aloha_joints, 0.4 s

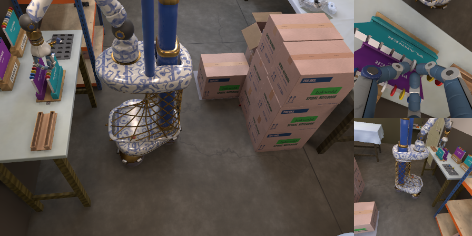R joints 16 22 35 116 -17 48 -64, 445 91 931, -1 -1 -100, -4 100 -1, 10, tips 0 -14 144, 9 9 144, -9 9 144. Torso joints 513. Base. Camera -21 1178 1915, -12 -58 -80, -99 12 6
[0.278, 0.377, 0.608, 2.020, -0.296, 0.841, -1.114, 0.07, 0.000, -0.014, 0.144, 0.009, 0.009, 0.144, -0.009, 0.009, 0.144, 0.513, 0.000, 0.000, 0.000]

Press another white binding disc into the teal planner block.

[0.287, 0.352, 0.610, 2.009, -0.271, 0.871, -1.105, 0.13, 0.000, -0.018, 0.146, 0.015, 0.009, 0.146, -0.014, 0.009, 0.146, 0.513, 0.000, 0.000, 0.000]
